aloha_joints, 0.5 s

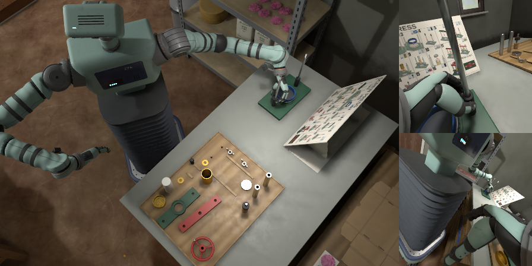R joints 60 80 -65 120 148 -77 -38, 312 -199 177, -27 0 -96, -25 97 7, 81, tips 13 -10 103, 18 89 104, 3 90 105. L joints -21 40 53 81 114 -84 7, 236 635 81, 26 -48 -84, -89 -46 -1, 15, tips 13 -25 104, 18 -52 105, 3 -52 105. Torso joints 251. Base. Camera 976 129 1447, -44 8 -89, 28 96 -6
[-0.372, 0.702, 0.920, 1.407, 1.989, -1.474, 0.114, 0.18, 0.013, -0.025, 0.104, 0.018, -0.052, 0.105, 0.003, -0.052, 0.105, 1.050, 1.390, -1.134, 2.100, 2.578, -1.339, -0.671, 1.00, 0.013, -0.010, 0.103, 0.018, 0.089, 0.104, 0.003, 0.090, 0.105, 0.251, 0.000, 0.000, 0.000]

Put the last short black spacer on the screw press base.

[-0.358, 0.689, 0.911, 1.384, 1.973, -1.463, 0.085, 0.00, 0.013, -0.029, 0.103, 0.018, -0.050, 0.104, 0.004, -0.050, 0.104, 1.050, 1.390, -1.134, 2.100, 2.579, -1.339, -0.671, 1.00, 0.013, -0.010, 0.103, 0.018, 0.089, 0.104, 0.003, 0.090, 0.105, 0.251, 0.000, 0.000, 0.000]
